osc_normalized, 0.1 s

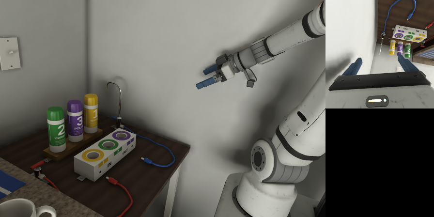R 355 -212 352, 79 -7 -61, -10 96 -24, 107. Base. Camera 164 598 562, 35 -85 -40, -89 -43 13

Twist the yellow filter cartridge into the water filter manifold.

[0.061, 0.028, -0.007, -0.071, 0.041, 0.072, -0.95, 0.000, 0.000, 0.000]
